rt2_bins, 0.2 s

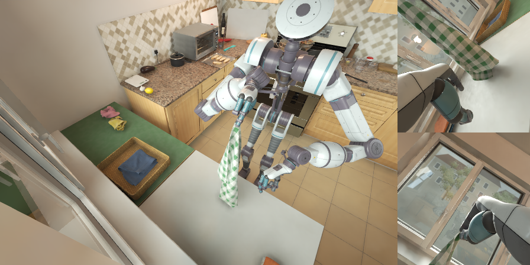R 669 21 1380, 72 6 -69, 69 7 72, 0, tips 17 48 154, 25 62 154, 9 56 78. L 583 217 924, 42 14 -89, -75 61 -26, 39, tips 21 -16 153, 21 -97 155, 8 -54 93. Base. Camera 1164 235 1859, -54 -45 -71, -62 79 -4

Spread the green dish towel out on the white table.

0 128 128 134 128 126 128 255 128 128 128 128 128 128 128 128 128 129 129 134 140 113 112 188 128 128 128 128 130 128 128 128 128 128 128 128
